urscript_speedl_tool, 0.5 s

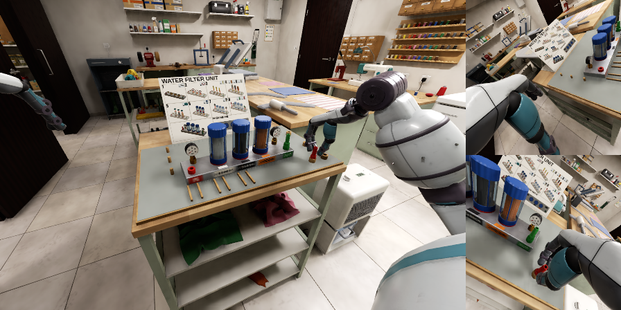R 304 318 562, -1 100 0, -38 0 92, 17, tips 22 40 154, 33 77 155, 9 77 155. L -444 163 343, 1 100 1, -14 1 -99, 119, tips 21 14 152, 30 -130 154, 6 -130 154. Camera 389, 0 52 85, 100 0 0

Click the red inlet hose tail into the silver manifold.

speedl(in_tool([0.000, 0.000, 0.007, 0.00, 0.00, 0.00]), a=5) # right
rq_move(242) # right
set_thumb([-0.001, 0.011, -0.003]) # right
set_index([0.000, -0.003, -0.001]) # right
set_middle([0.000, -0.004, -0.002]) # right
speedl(in_tool([0.000, 0.000, 0.000, 0.00, 0.00, 0.00]), a=5) # left
rq_move(0) # left
set_thumb([0.000, 0.000, 0.000]) # left
set_index([0.000, 0.000, 0.000]) # left
set_middle([0.000, 0.000, 0.000]) # left
